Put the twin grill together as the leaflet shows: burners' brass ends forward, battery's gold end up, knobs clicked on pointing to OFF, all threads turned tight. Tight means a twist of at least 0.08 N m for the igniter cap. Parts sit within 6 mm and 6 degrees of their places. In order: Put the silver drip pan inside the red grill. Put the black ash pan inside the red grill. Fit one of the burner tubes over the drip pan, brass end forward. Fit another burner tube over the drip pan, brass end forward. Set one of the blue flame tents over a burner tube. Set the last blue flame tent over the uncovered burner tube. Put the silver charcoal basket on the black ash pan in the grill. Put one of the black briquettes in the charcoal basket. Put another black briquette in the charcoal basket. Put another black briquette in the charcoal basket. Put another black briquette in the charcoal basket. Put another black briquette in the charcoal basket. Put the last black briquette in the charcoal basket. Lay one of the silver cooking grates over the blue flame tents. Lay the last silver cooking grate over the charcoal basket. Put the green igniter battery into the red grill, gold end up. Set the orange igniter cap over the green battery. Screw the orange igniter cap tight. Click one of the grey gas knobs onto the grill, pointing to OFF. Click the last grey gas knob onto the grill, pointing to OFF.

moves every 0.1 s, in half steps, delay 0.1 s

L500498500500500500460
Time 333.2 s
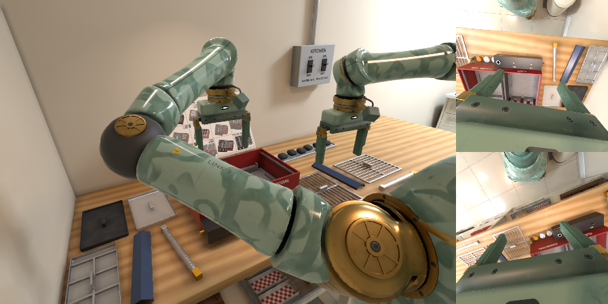C525 R568573385500600500405500468110e641518383 L492565388499600500405499469110e463533326

L493502504500500500460
L480506512500498500460
R502498498 L460512526500494500470
L443518540500492500500
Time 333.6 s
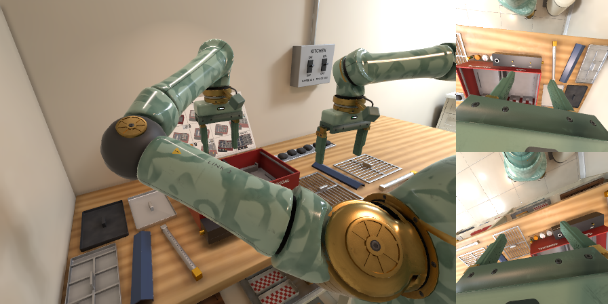C525 R568573385500600500405500468110e641518383 L487566391500600500406500467040e463535327

L427522552502492500500
L414526560502492500500
L407530566502490500500
R500500500 L407530566502488502500
